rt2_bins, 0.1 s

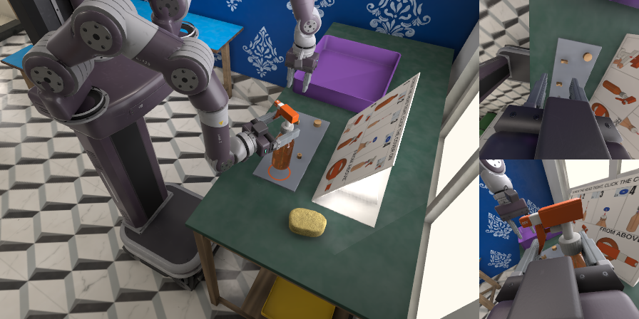R 456 137 202, 46 89 1, 88 -46 -8, 76. L 406 367 174, 0 0 -100, 100 0 0, 46. Base. Camera 656 -504 814, -31 57 -76, 88 48 0

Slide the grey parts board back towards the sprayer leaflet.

0 128 127 128 128 128 128 56 128 128 128 128 128 128 131 128 128 128
